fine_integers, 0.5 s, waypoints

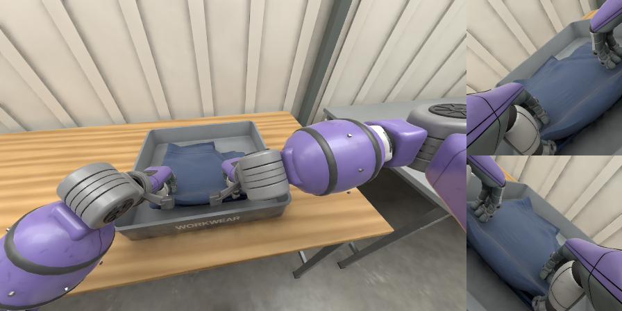R 450 -49 869, 6 0 -100, 98 19 6, 28, tips 15 25 124, 21 68 125, 4 68 125, -12 69 122. L 450 125 870, 6 0 -100, -99 11 -6, 27, tips 15 -25 124, 21 -67 126, 4 -68 125, -13 -68 122. Base. Head -9 43. Camera 187 -12 1248, 72 -11 -68, -15 -99 0
45048,-4898,86851,19698,23887,613,2819,1484,2509,12429,2097,6817,12502,402,6837,12512,-1236,6887,12177,45035,12533,86983,-20595,23111,-540,2726,1483,-2510,12443,2071,-6715,12561,401,-6757,12544,-1254,-6791,12162,0,0,0,-1514,7519

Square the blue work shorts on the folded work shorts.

45193,-4926,88062,19767,23974,366,3807,1503,2036,12429,2099,7365,12521,402,7369,12512,-1238,7421,12181,45185,12516,87969,-20638,23157,-426,3725,1479,-2033,12430,2078,-7261,12564,402,-7179,12544,-1256,-7311,12166,8,15,0,-1540,7519
